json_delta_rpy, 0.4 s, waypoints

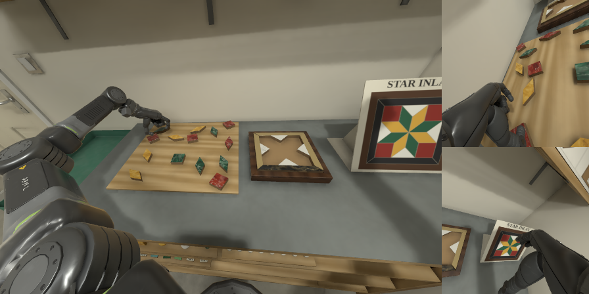R 599 -116 1229, 0 0 -100, 100 0 0, 96, tips 15 -12 123, 21 106 124, 4 106 125, -13 107 122, -28 104 102. L 415 659 899, 0 -1 -100, -95 32 0, 37, tips 15 -11 113, 15 -82 113, 7 -44 74, -9 -40 66, -21 -39 59. Base. Head 36 35. Camera 134 55 1291, 58 48 -66, 58 -81 -8

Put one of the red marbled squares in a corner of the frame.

{"right": {"position": {"x": 0.0, "y": 0.1, "z": 0.1}, "rotation": {"roll": 0.0, "pitch": 0.1, "yaw": 0.0}}, "left": {"position": {"x": -21.9, "y": 53.4, "z": -17.7}, "rotation": {"roll": 0.5, "pitch": 0.0, "yaw": -0.3}, "grip": 0.39, "thumb": {"thumb_x": -0.1, "thumb_y": 0.2, "thumb_z": 0.0}, "index": {"index_x": 0.0, "index_y": -0.1, "index_z": 0.0}, "middle": {"middle_x": 0.0, "middle_y": 0.0, "middle_z": 0.1}, "ring": {"ring_x": -0.1, "ring_y": 0.1, "ring_z": -0.4}, "little": {"little_x": 0.0, "little_y": 0.8, "little_z": 0.2}}}
